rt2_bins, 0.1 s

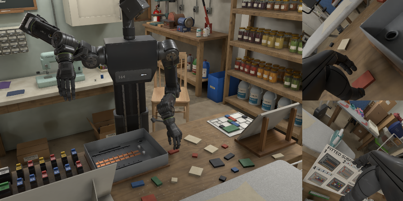R 490 -288 461, 0 0 -100, 100 0 0, 81, tips 13 -10 103, 18 89 104, 3 90 105, -11 90 102, -24 88 86. L 326 157 42, 0 1 -100, -96 -28 0, 38, tips 13 -14 105, 20 -64 105, 5 -65 105, -9 -34 55, -18 -33 50. Base. Camera 1478 -191 837, -90 19 -41, 22 98 -3

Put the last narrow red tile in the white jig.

0 128 128 128 128 128 128 0 128 128 128 128 128 128 128 128 128 128 128 128 128 128 128 127 128 128 128 128 128 134 128 128 128 128 128 128 128 128 128 128 128 128 128 128 128 128 128 128
